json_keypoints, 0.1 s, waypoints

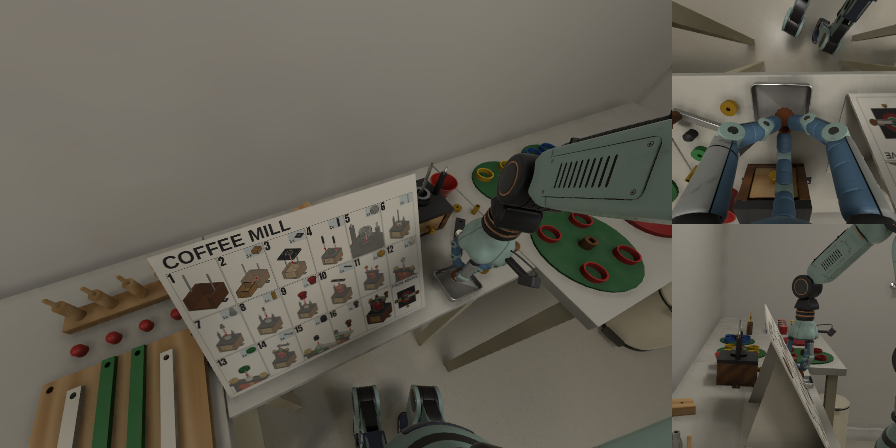R 309 -68 62, 0 0 -100, 13 99 0, 10, tips 0 -12 146, 12 7 146, -12 7 146. Camera 52 209 557, 61 0 -79, -1 -100 0
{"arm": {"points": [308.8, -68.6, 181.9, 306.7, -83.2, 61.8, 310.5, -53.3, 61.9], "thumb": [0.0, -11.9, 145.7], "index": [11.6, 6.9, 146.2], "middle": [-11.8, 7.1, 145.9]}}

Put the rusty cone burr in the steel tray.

{"arm": {"points": [308.8, -68.5, 172.0, 307.3, -78.0, 51.9, 309.9, -58.2, 52.0], "thumb": [1.0, -3.2, 141.6], "index": [-2.0, -1.5, 137.6], "middle": [-0.9, 2.7, 140.7]}}
